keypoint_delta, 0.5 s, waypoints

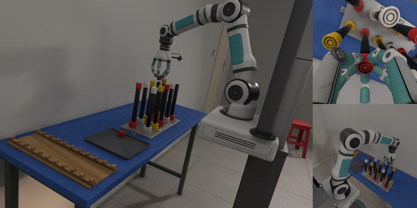R 55 192 1357, 0 100 0, -81 0 -58, 25, tips 0 -19 145, 19 -6 145, 12 17 146, -12 17 146, -19 -6 146. Base. Camera 475, 4 26 96, 99 -17 0

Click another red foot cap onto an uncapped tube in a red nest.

R501528500487499492511499508t500527480i464513470m476467467r522466466l538515466 B500500500
